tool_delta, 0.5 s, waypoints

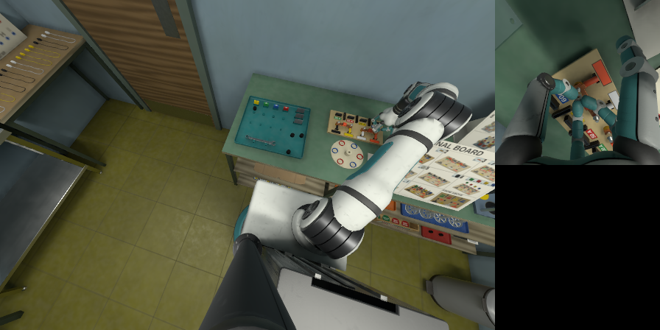R 714 768 500, 10 99 -5, -97 11 22, 9, tips 0 -13 132, 89 -29 145, 8 10 133, -6 10 132, -91 -30 145. Base. Camera 818, 0 93 36, 100 0 0

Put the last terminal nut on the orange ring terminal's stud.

R500501512499500501491t500504497i500500500m497496497r503497497l500500500 B500500500
